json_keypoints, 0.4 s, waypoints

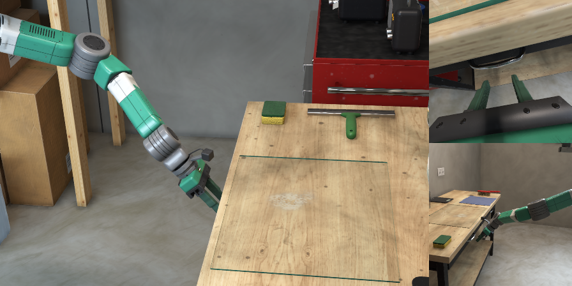R 690 -68 797, 64 0 -77, 0 -100 0, 47. Base. Camera 964 -1633 1820, -16 87 -47, 99 16 -4
{"arm": {"points": [612.6, -68.6, 888.9, 689.7, -34.8, 796.9, 689.8, -102.2, 797.0]}, "base": [0.0, 0.0, 0.000]}

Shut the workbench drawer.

{"arm": {"points": [564.2, -68.4, 932.5, 627.9, -3.5, 830.9, 628.2, -133.1, 830.9]}, "base": [-0.1, 0.0, 0.000]}
